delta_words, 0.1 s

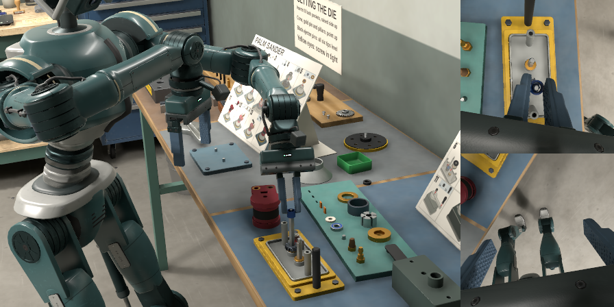R -111 569 1385, 0 100 0, -40 0 -92, 110. L 82 707 1369, 2 87 -50, -100 0 -4, 17. Base. Camera 832, -2 39 92, 100 6 0

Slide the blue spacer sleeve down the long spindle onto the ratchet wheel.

L down 8 close 16 B500500500
